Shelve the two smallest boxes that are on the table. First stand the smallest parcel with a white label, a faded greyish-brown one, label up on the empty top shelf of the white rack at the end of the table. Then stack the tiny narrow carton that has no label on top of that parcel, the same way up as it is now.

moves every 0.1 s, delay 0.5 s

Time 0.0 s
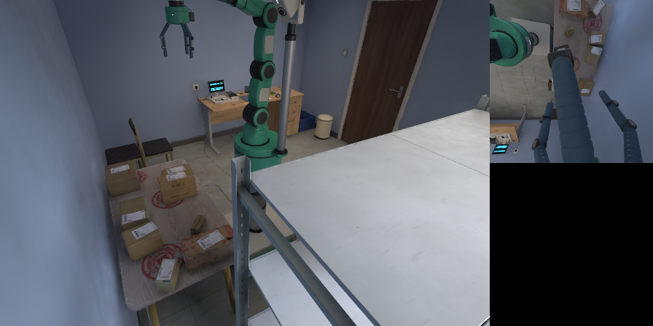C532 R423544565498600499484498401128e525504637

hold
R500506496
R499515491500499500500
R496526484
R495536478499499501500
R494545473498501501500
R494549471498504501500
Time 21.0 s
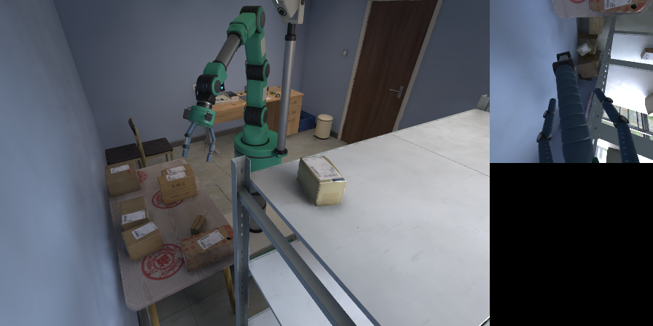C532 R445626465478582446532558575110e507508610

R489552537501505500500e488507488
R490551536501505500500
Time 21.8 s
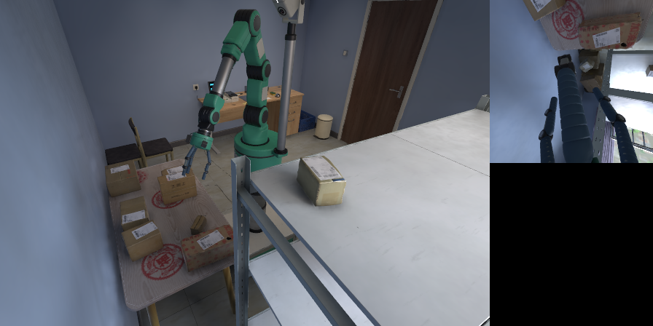C532 R434669496471583452544556570102e500512604

R495556532501504501500
R496557531501504501500
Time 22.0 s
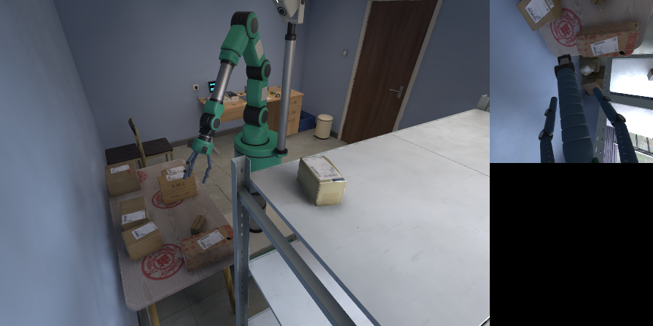C532 R433679503470583453546556569102e496515601

R497557529501498501500
R498557526500489500500
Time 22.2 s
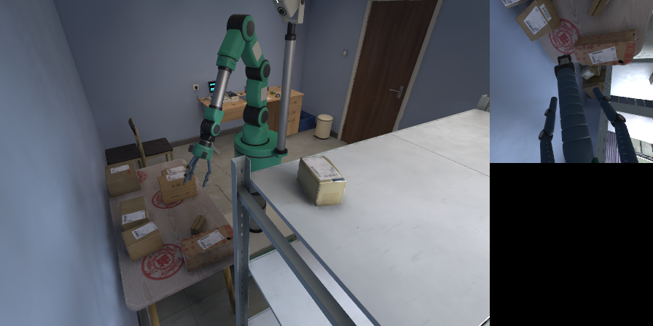C532 R431690510468584455549555568101e491518596

R500557522500480500500
R501558518500474500500
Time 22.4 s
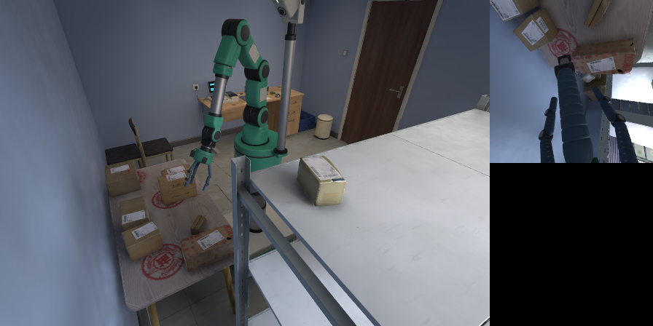C532 R430702517467584456552555566102e485523590

R501554512500476500500
R500550507500483500500
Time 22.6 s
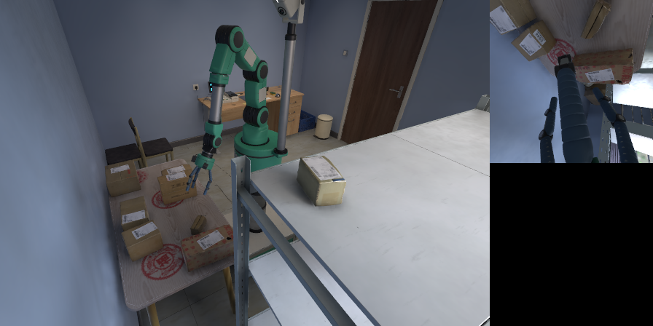C532 R429714523466584457553555565101e477530583

R500540502500490501500
R499529498
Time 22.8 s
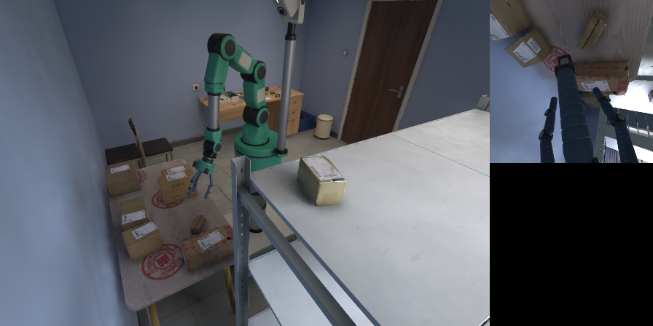C532 R428726529469584455548555569102e467538579

R498517498500499500500
hold
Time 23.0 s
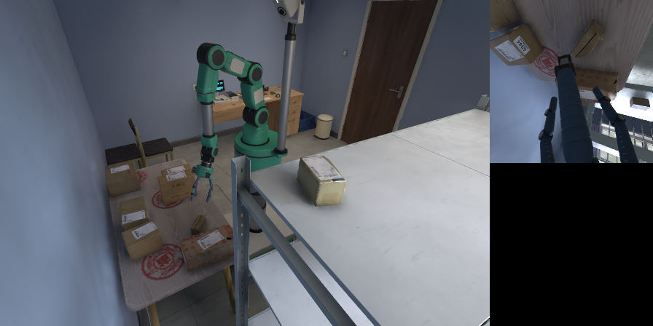C532 R429739533478584450534554577102e453549577

R499500500
hold
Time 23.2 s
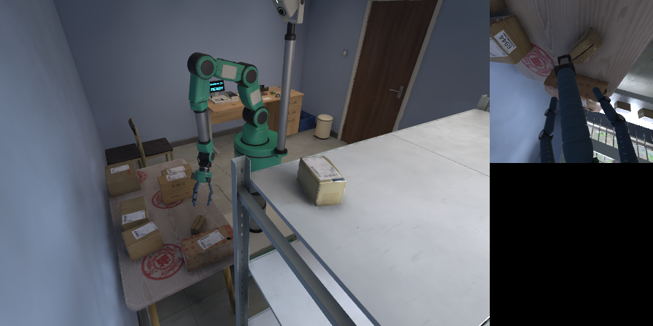C532 R429750534486584448523554581102e442560575

hold
R499505497
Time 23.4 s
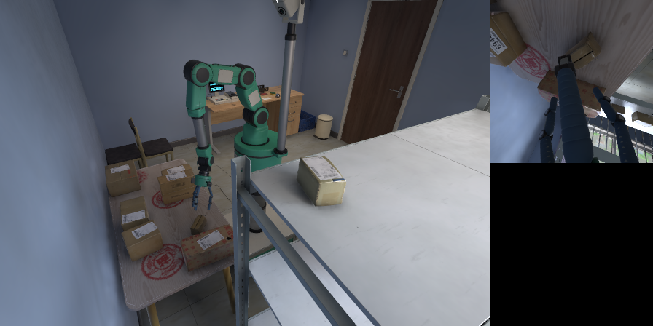C532 R429757534487584447520555581102e438567573

R497514493
R495524489
